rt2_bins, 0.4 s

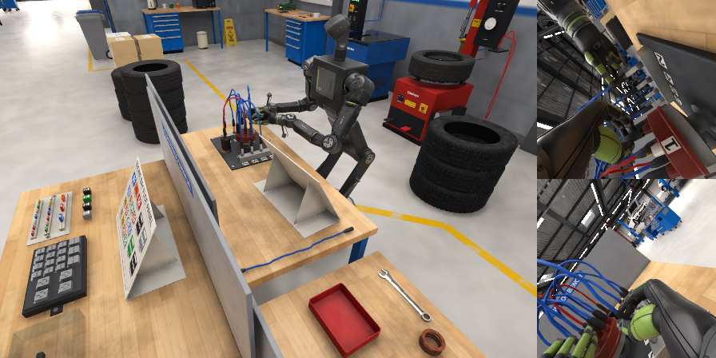R 447 -255 956, 60 80 3, 80 -60 2, 10, tips 16 34 125, 23 58 125, 7 59 125, -10 43 56, -22 42 51. L 492 -132 978, 100 -3 0, 3 100 -4, 8, tips 12 -34 123, 28 -56 126, 7 -57 126, -10 -43 56, -22 -41 51. Base. Camera 1114 1297 1708, -37 -72 -59, -89 45 0

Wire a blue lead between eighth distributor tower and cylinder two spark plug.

0 127 128 128 128 128 128 255 127 128 128 128 128 128 128 128 127 128 128 128 128 128 128 127 131 123 128 128 128 255 128 128 128 127 130 126 128 128 128 128 128 128 128 128 128 128 128 128
